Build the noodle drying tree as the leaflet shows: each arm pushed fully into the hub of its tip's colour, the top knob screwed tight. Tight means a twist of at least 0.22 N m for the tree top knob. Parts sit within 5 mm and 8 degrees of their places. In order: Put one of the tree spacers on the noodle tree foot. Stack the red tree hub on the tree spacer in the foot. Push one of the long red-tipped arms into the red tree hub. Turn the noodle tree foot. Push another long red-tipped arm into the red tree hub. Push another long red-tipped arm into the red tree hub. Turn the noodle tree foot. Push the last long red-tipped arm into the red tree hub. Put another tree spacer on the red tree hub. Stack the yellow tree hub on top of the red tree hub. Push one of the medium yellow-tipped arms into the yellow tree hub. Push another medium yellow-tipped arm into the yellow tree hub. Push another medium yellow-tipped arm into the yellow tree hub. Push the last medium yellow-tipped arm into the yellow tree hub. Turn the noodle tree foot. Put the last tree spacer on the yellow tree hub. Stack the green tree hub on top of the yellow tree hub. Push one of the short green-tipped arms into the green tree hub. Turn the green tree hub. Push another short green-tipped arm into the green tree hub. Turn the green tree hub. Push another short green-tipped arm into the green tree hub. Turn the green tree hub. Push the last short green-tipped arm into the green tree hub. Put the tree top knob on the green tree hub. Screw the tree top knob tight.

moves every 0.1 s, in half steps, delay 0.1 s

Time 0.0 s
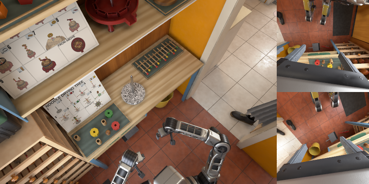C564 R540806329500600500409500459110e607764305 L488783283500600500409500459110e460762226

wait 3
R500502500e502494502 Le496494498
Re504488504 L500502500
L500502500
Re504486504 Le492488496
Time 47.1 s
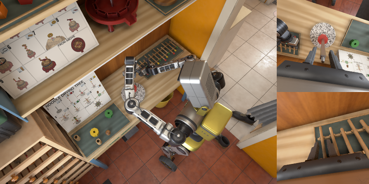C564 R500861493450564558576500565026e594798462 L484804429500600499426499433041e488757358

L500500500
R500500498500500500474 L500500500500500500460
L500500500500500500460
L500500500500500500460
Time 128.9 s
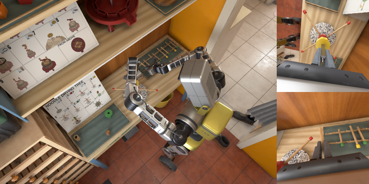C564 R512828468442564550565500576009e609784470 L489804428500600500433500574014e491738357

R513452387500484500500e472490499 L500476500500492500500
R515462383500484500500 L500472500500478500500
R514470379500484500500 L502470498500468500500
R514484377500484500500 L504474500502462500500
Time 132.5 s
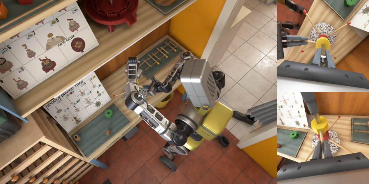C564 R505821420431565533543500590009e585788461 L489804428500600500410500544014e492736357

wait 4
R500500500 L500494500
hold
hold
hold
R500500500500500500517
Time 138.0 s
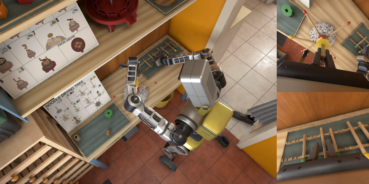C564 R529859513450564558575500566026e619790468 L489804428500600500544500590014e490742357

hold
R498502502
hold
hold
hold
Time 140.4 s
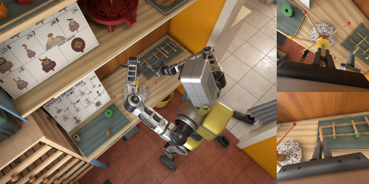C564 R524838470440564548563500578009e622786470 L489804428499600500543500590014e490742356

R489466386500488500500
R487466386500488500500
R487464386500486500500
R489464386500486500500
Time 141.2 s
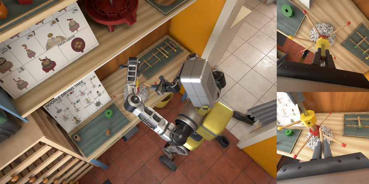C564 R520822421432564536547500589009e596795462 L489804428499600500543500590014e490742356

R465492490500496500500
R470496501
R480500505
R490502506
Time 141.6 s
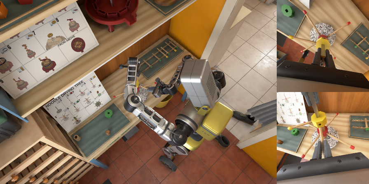C564 R513820417431564533543500590009e588794459 L489804428499600500543500590014e490742356

R494500504
hold
hold
hold
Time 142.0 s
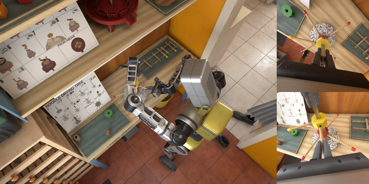C564 R512820417431564533543500590009e588794459 L489804428499600500543500590014e490742356

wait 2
R498502502
R494504506
R490504508
R488502507
R488500505
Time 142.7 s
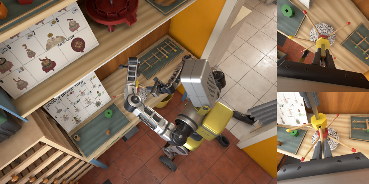C564 R510821418431564533543500590009e588794460 L489804428499600500543500590014e490742356

R488500507
R490500506
R490500506
R488500505
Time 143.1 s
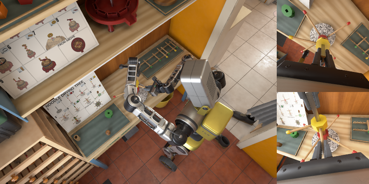C564 R508821419431564533543500590009e588794460 L489804428499600500543500590014e490742356

R488500505
R488500505
R490500506
R490502506
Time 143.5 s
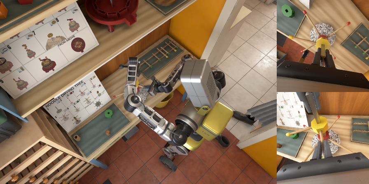C564 R506820420431564533543500590009e587793460 L489804428499600500543500590014e490742356

R490502504
hold
R492500504
hold
hold
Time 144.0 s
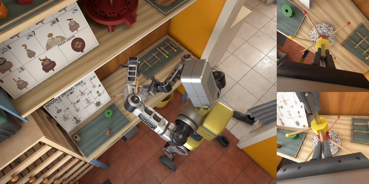C564 R505820421431565533543500590009e587793460 L489804428499600500543500590014e490742356

R498502500500500500500
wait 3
L498500498
hold
hold
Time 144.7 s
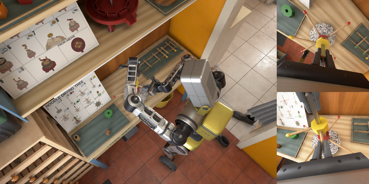C564 R505820421431564533543500590009e587793459 L489804428499600500544500590014e489742356

hold
R498500502500500500517
hold
hold
hold
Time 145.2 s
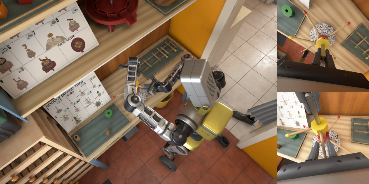C564 R505820421431564533543500590026e587793460 L489804428499600500544500590014e489742356

hold
R502492498
R504480500
R512464505500502502500
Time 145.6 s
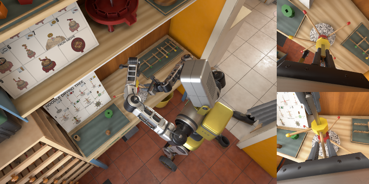C564 R506818421431564533543500590026e586792460 L489804428499600500544500590014e489742356

R525454517
R538454540500506500500 L498502500
R545462566500508498500
R548476590500510498500 L498498500
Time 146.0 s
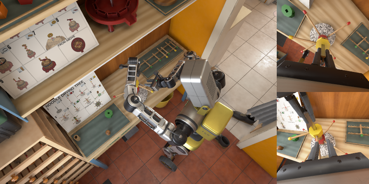C564 R513809429432564536547500588026e594787466 L489804428499600500544500590014e490742356

R551490604500512500500 L500492500
R553502610500514500500 L500484500
R555512610500514500500 L500474500
R555522608500512500500 L500466500500506498500
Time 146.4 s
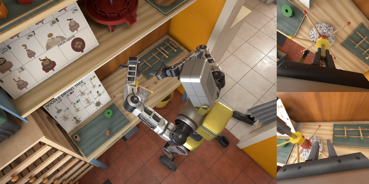C564 R524809453436564542555501583026e618781472 L489804428500600500544500590014e489742356

R555526606500512500500 L502460498500512500500
R557530605500512500500 L504464500502526502500
R555536606502512500500 L502472500502540502500
R553542604502512500500 L502478500502550500500
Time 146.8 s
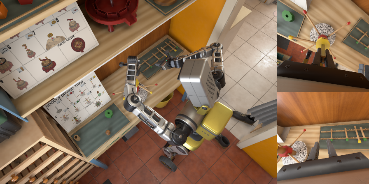C564 R536816477440564548562500578026e638775470 L489800428500600500561500579014e490741356

R553546600500512500500 L502480498500552500500
R553550598500512500500 L502482498500552500500
R552554596500512500500 L502482498500552500500
R550562592500512502500 L502482500500554500500
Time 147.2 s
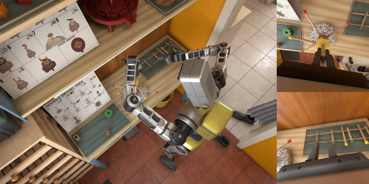C564 R545826496444565552568500573026e645773468 L488800428500600500585500552014e489742356

R548568586502512502500 L504482498500554500500
R544566578502510500500 L504482498500552500500
R537560568500508500500 L502480498500554500500
R526542549500506500500 L502480500500554500500
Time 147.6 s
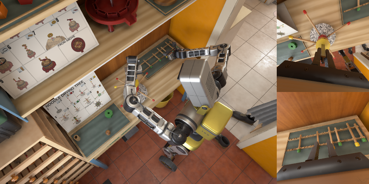C564 R554840515448564556574500567026e647775467 L489800428500600499599500513014e489744356

R517524527500504500500 L504482500502554500500
R509512512 L504482498502552500500
R506506506 L502482498500546500500
L502488498498534502500
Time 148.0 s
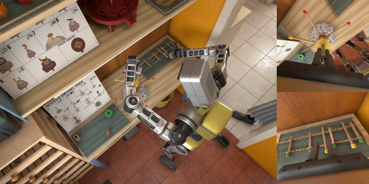C564 R557846521450565557575501566026e646777467 L489800428500600500596500471014e488745356

L504496498500524502500
L504500500502512500500
L502502500
L502498498500500500500
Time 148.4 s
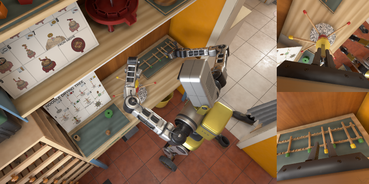C564 R557846522450565557575500566026e645777467 L489804428500600500590500457014e488747356

L502498498
hold
hold
R494510508 L502500498
R487522517 L502502498
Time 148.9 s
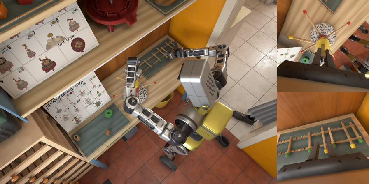C564 R557846522450564558575500566026e645777467 L489804428500600500590500457014e488747356

R477536527 L502504498
R472546535 L502506498
R472548535
R475542531
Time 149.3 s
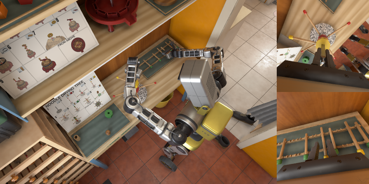C564 R552855528450565557575501566026e638783468 L489804428500600500590500457014e488747356

R481530521
R489518513
R496508506
hold
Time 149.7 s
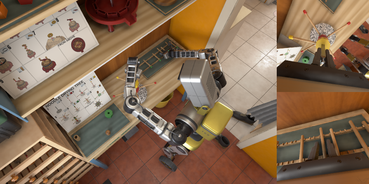C564 R549861532450564558575500566026e629788468 L489804428500600500590500457014e488747356

hold
R500498500500500500474
R500498500
hold
hold
